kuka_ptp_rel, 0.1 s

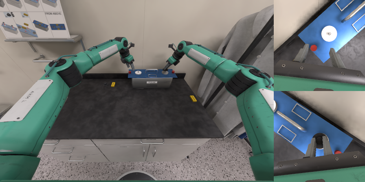R joints 93 30 -86 52 99 -70 -24, 851 -246 170, 34 32 -88, 70 -71 1, 19. L joints 96 9 -89 44 98 -76 -16, 834 51 180, 23 -26 -94, -77 -64 -1, 60. Torso joints 587. Base. Head 0 41. Camera 142 0 535, 75 0 -66, 0 -100 0

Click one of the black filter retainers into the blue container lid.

R: GRIP(0.1)
L: PTP_REL {A1 -0.14, A2 2.01, A3 0.38, A4 1.84, A5 -0.25, A6 -0.22, A7 -0.15}
L: GRIP(56.7)
